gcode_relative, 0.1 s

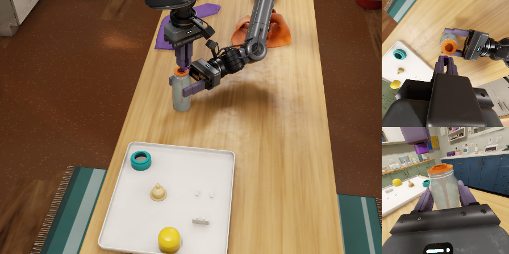R 402 15 85, 70 71 0, 71 -70 0, 58. L 387 29 188, 0 0 -100, -73 -69 0, 12. Camera 235 1058 947, 9 -71 -70, -99 -13 0

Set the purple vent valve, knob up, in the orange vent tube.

T1 G91 G1 X0.0 Y0.0 Z0.0 A0.0 B0.0 C0.0 S51.9
T2 G91 G1 X1.4 Y-5.1 Z-5.3 A0.1 B0.0 C0.3 S7.6
